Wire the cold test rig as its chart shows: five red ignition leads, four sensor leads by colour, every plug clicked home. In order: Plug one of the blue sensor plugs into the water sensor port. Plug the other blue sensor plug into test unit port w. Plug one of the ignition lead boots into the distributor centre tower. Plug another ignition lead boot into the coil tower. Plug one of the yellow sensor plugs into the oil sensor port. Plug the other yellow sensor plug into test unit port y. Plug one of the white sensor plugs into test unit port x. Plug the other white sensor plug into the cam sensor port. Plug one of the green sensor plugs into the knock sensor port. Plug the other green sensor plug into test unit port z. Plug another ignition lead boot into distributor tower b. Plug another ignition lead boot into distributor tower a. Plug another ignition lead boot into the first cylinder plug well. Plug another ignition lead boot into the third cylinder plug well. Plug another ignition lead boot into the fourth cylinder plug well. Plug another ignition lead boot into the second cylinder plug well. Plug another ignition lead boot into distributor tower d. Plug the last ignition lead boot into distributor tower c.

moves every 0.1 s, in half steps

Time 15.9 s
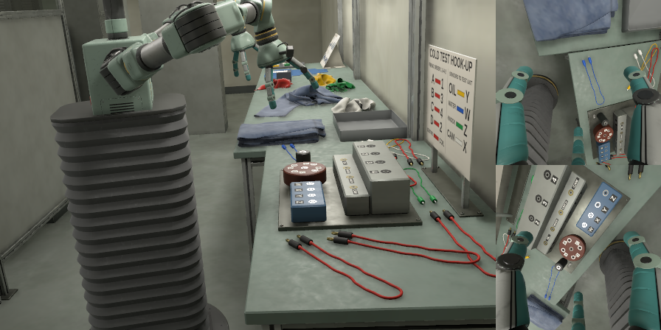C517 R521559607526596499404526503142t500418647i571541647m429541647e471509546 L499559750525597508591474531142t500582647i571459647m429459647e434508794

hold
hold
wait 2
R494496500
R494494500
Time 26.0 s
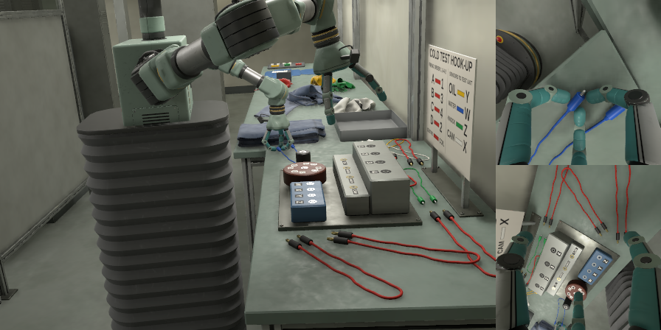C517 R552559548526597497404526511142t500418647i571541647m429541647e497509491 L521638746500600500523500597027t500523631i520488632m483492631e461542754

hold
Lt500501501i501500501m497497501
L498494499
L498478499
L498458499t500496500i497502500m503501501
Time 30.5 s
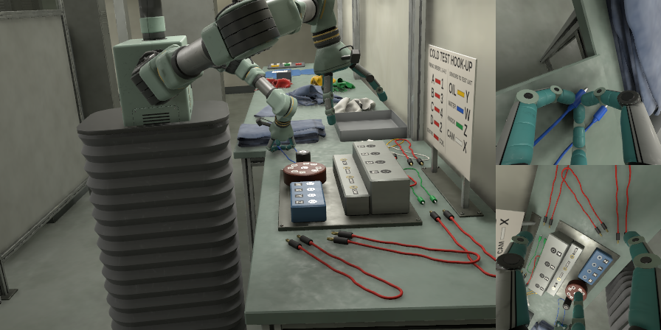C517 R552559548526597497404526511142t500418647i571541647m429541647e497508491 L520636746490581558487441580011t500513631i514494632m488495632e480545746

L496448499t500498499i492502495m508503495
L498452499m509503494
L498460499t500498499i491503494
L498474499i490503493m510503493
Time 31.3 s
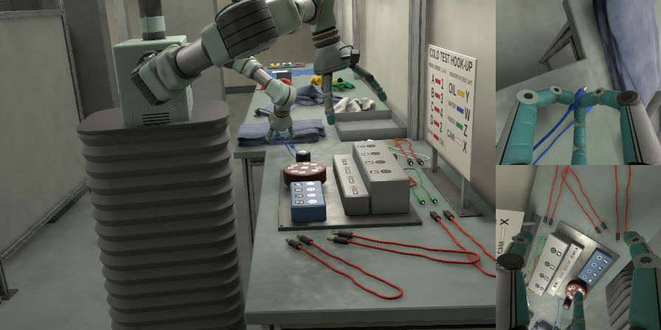C517 R552559548526597497404526511142t500418647i571541647m429541647e497508491 L520626745490581558486441580010t500512630i513493632m488496632e478541748

hold
L498476499t500499501m511501493
L500450494498496496500
L501414480496488489500i489503493
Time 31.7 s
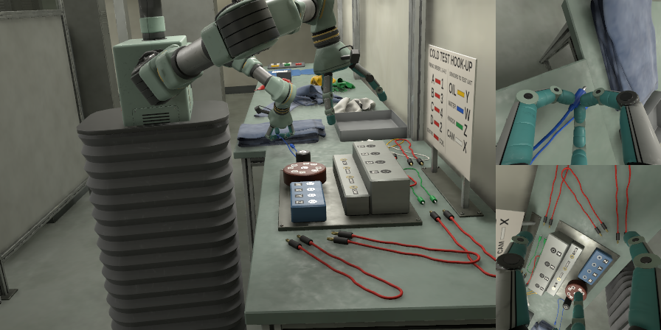C517 R552559548526597497404526511142t500418647i571541647m429541647e497508491 L520622745490581557485442580010t500512631i514493632m488496632e477540748

L501392464490480481500m512501493
L504384443488472474500
L505388429485468471500t500499500i488504492m513502492
L507402414485464471500t500498499i487505490m514502490
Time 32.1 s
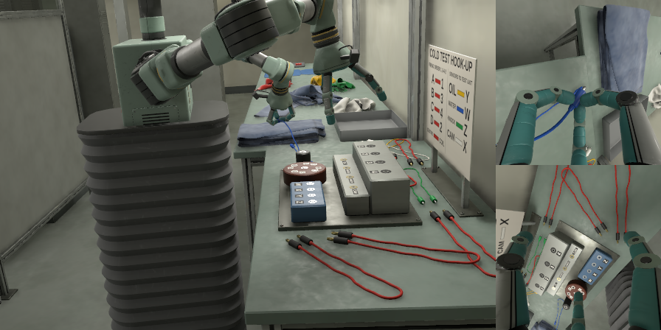C517 R551559548526597497404526511142t500418647i571541647m429541647e497508491 L521605736494586550466451580010t500511631i514493632m488495633e474531750

L509414403482462472500i486505489m516503489
L510426396482460472500
L509436390479460472500i485505489
L509446387479458472500t500499500i486505490m515502490
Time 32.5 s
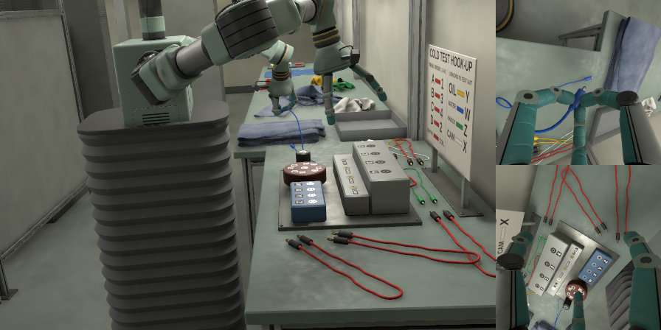C517 R552559548526597497404526511142t500418647i571541647m429541647e497508491 L523593719499591541442466574010t500511631i514493632m488496633e478522747

L510454386478458473500t500500501i487504491m513501491
L510460383478456473500t500501501i488504491m512500492
L512466381478456476500m513500491
L510474380477456478500
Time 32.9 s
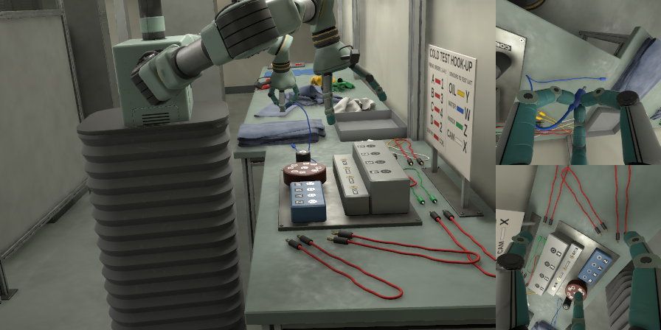C517 R552559548526597497404526511142t500418647i571541647m429541647e497508491 L526587700504595530422484560010t500512631i514493632m488495632e485515741

L512478381476456479500t500501501
L512484381473456480500
L510486383473454480500t500500501i487504490m514501491
L509492384471454481500t500500501i487504491m514500491
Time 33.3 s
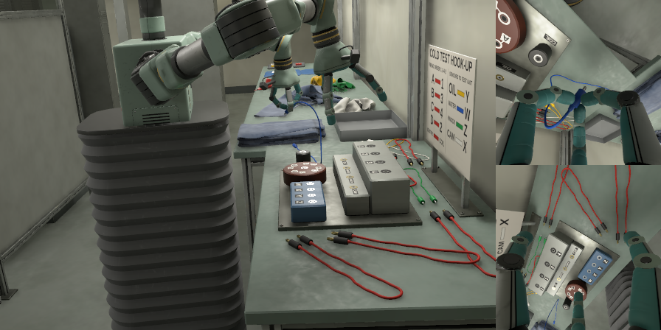C517 R552559547526597497404526511142t500418647i571541647m429541647e497508491 L528585683508598520410499543011t500513631i514493632m488495632e493510733

L509498387471452481500t500499500i486505490m515501490
L510506393469452484500t500498500i485505489m516501489
L509512403470452485500t500497499i485506488
L507516424473460488500i485505489
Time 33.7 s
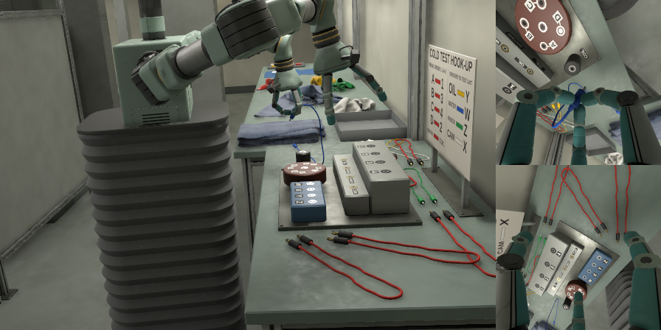C517 R552559547526597497404526511142t500418647i571541647m429541647e497508491 L530586663515599506402514513011t500512632i514493632m488495632e500508725

L503516450478468492500t500498499
L499512473
L498506490491490498500t500501501i489504492m513500492
hold
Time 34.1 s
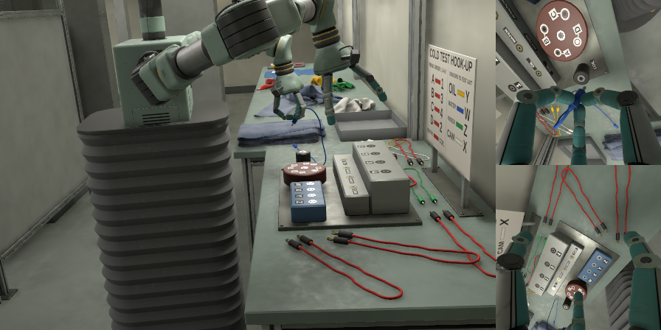C517 R552559547526597498404526511142t500418647i571541647m429541647e497508491 L531589658517599500401517501011t500513632i514493632m489495632e503510723

Li488504491
hold
hold
hold
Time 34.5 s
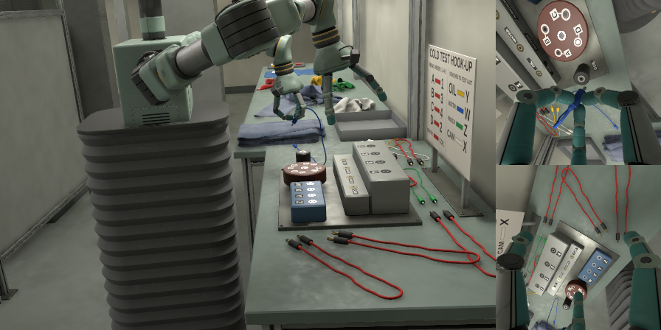C517 R552559547526597498404526511142t500418647i571541647m429541647e497508491 L531589658517599500401517500011t500513632i514493632m489495632e502510723

hold
L497498503
hold
hold
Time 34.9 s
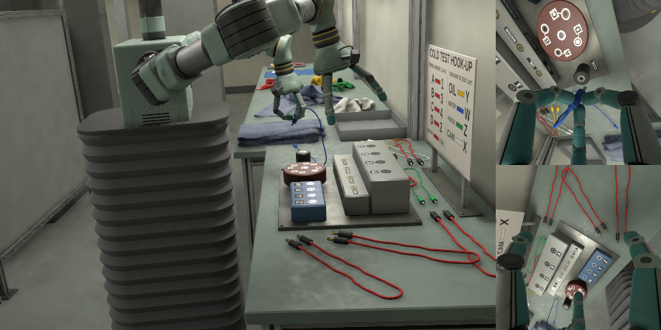C517 R552559547526597498404526511142t500418647i571541647m429541647e497508491 L531589658517599500401517500011t500513632i514493632m489495632e502510723

Li487504491
hold
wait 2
L505488494501502493500
L516478482500502487500
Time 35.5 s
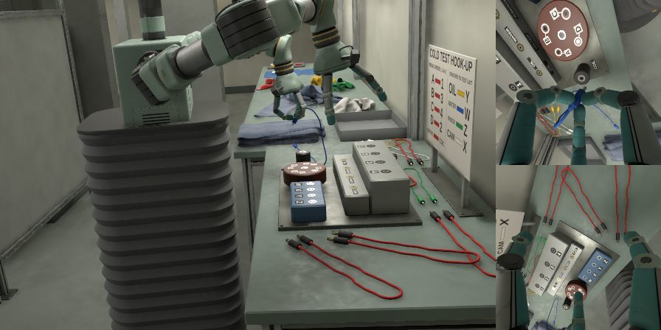C517 R552559547526597497404526511142t500418647i571541647m429541647e497508491 L532588658518598500402518501011t500513632i514493632m489495632e502510723

L538472456499504476500
L557476433497504469500
L575488414497506463500
L580502408497506463500
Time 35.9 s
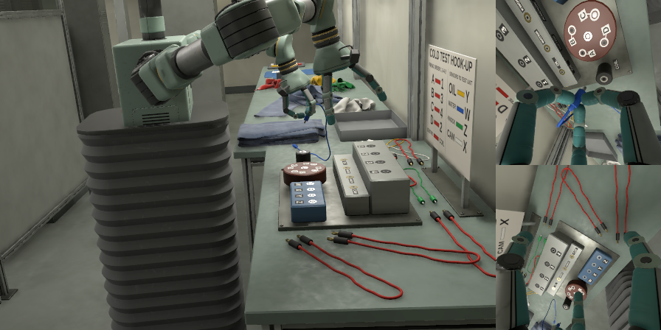C517 R552559548526597497404526511142t500418647i571541647m429541647e497508491 L540585650532595499405532502011t500513632i514493632m489495632e507508716

L583520408497506463500t500499500i486504490m514501492
L580534408499504465500t500498499i485505489m515501490
L577552413499504465500t500496498i484506487m516502489
L570568420497504466500
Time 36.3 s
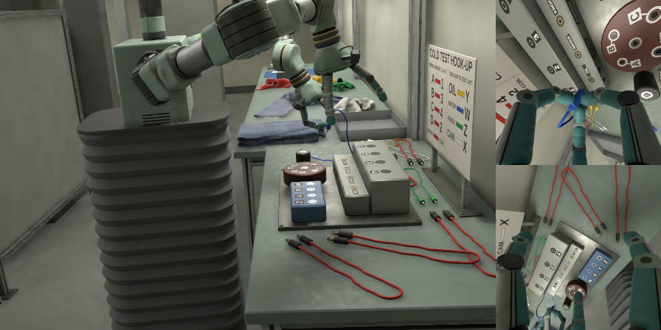C517 R552559547526597497404526511142t500418647i571541647m429541647e497508491 L556591633551586497414551505011t500513632i514493632m488495632e517514702

L558590434497504469500t500497499i485505489m516501490
L545604449498504472500
L530600468500504479500m516501489
L514582483
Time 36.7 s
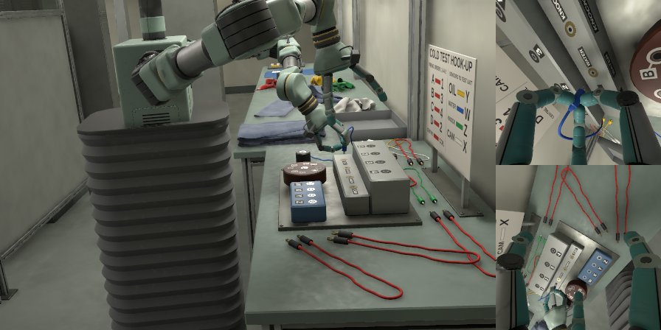C517 R552559547526597498404526511142t500418647i571541647m429541647e497508491 L564606624563578496422563506011t500512631i514493632m489495632e523530692

L504552495
L497526500498500496500t500500501i487505490m515500491
Lt500501501i488504492m512500493
Li488504491
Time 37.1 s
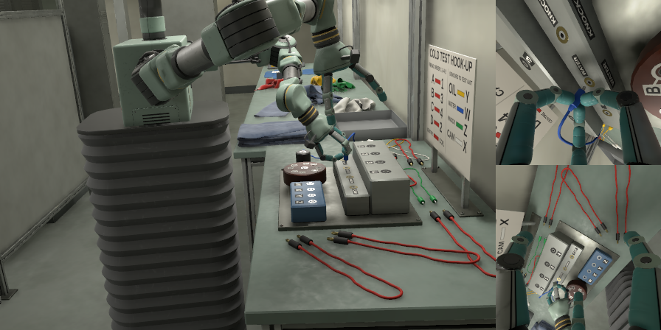C517 R552559547526597498404526511142t500418647i571541647m429541647e497508491 L564611624564576495424564506011t500512632i514493632m489495632e523537691

Li487504490m513500492
hold
hold
L496504502
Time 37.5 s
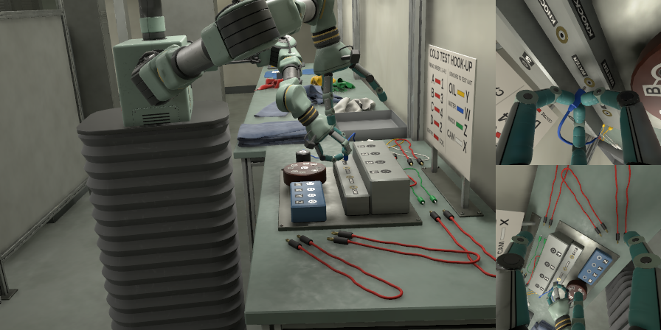C517 R552559547526597498404526511142t500418647i571541647m429541647e497508491 L564611624564576495424565506011t500513632i514493632m489495632e523537691

L493512502
L495518503
L499516504
L503512505
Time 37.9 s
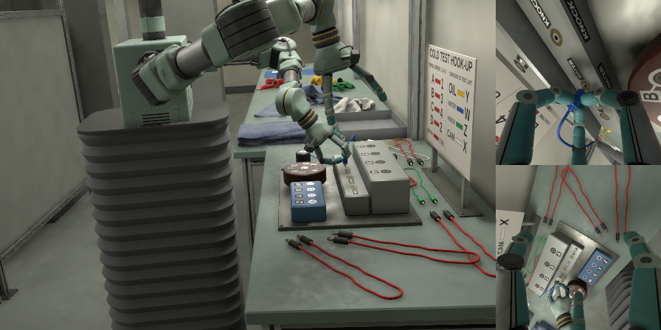C517 R552559547526597498404526511142t500418647i571541647m429541647e497508491 L564614624564576495424565506011t500513632i514493632m489495632e523539691

L505506507
L503504505
L500502503
L497502500
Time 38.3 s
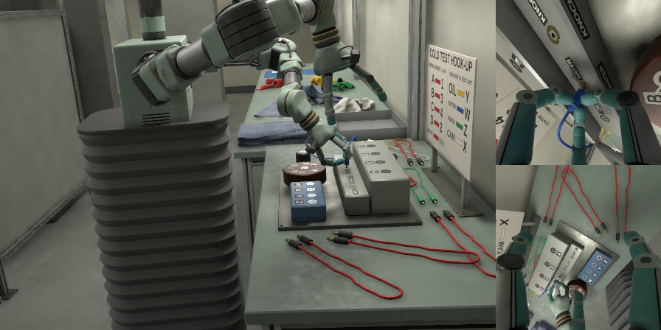C517 R552559547526597498404526511142t500418647i571541647m429541647e497508491 L565615625564576495424565506011t500513632i514493632m489495632e523540691

L496502502500500503500
L494502500502500513500
L494502500503500524500m512500493
L494502498503500534500t500495496i490505494m510504493
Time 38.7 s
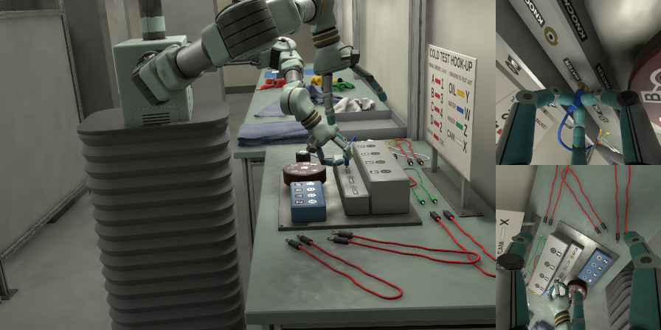C517 R552559547526597498404526511142t500418647i571541647m429541647e497508491 L565616625559581496419559507011t500513632i513492632m488495632e523539691

L494500498502500538500t500494495i489506493m512505492
L494500498503500539500t500495495i488507492m513506490
L494500498503500539500m513505491
L493502496503500539500t500498499
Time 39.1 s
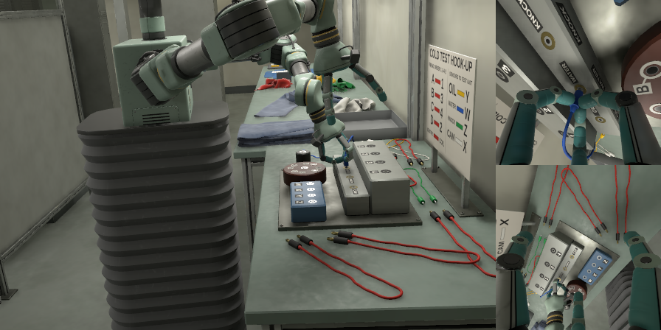C517 R552559547526597498404526511142t500418647i571541647m429541647e497508491 L564616624540591498409541507008t500509628i513493631m488496632e524535689

L493502496502500538500
L494502498501500527500
L494502500500500516500t500496498i487506492m515505491
L494502500
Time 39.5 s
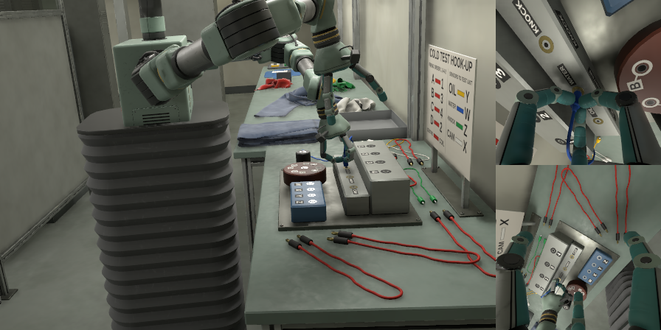C517 R552559547526597498404526511142t500418647i571541647m429541647e497508491 L563616624527596498404527507008t500509629i513493631m488496632e524533686

hold
Li487507492
hold
hold
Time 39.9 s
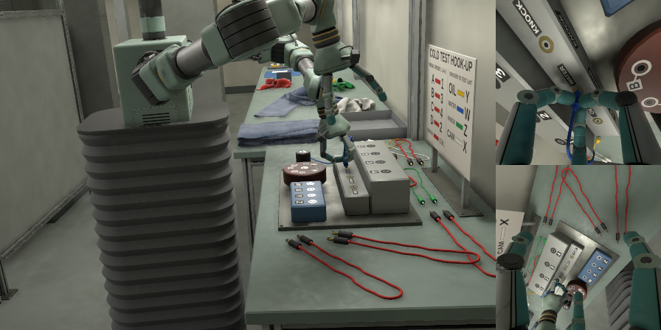C517 R552559547526597498404526511142t500418647i571541647m429541647e497508491 L563616624527596498404527507008t500509629i513494632m488496632e524533686

hold
Li486507491
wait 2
Lt500495497
L496502502500502506500t500497498i488506492m514505491
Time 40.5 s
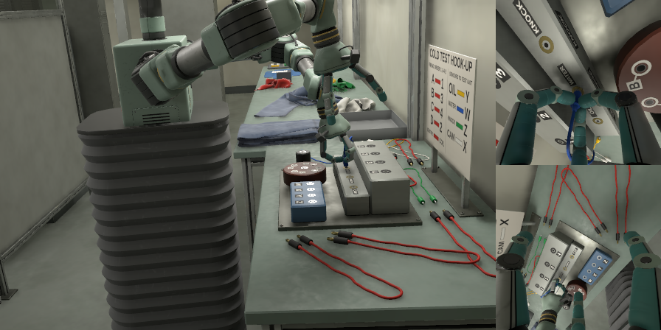C517 R552559547526597498404526511142t500418647i571541647m429541647e497508491 L563616624527596498404527507008t500509629i513494632m488496633e524533686

L497502500502502513500t500501500i493503496m507501495
L500502500502500520500t500507503i500499500m500497499
L506502500502500525500t500508503i502498501m497495500
L511500499502500525500t500507502i503497501m497494500
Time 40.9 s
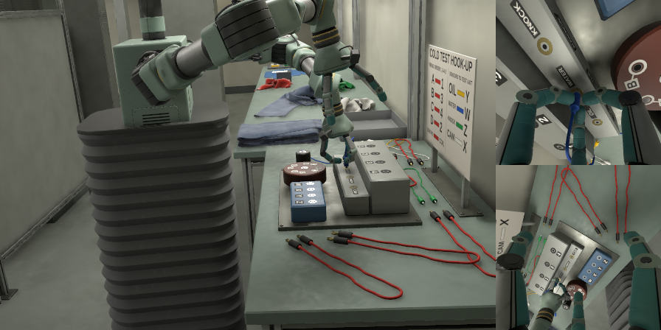C517 R552559547526597498404526511142t500418647i571541647m429541647e497508491 L563617623517599499402517507016t500516632i514493632m486493632e525534685

L514496499502500523500t500503501i502497501
L511494499501500517500i501499500
Lm500500501
Lm500501500
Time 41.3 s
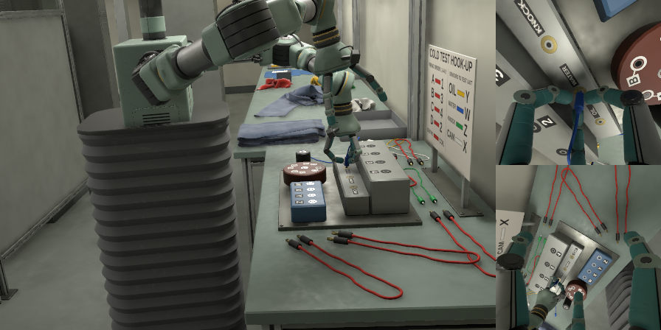C517 R552559547526597498404526511142t500418647i571541647m429541647e497508491 L565616623507600500401507508020t500518633i516491633m484490633e526535681

hold
Lt500495500i496502500m504503500
hold
L496498502t500495500i496502500m504502500
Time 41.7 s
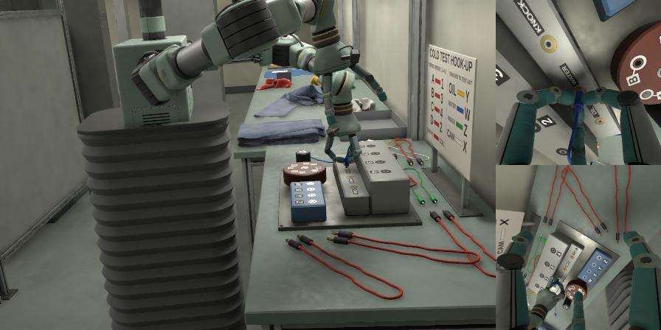C517 R552559547526597498404526511142t500418647i571541647m429541647e497508491 L565616623507600500401507508013t500514633i513493633m487493633e526535681

Lt500498500i496503500m500499500
Lt500501500i496503500
L493498502t500497498i496503497m505504497
L493500502t500490493i489507490m514509490
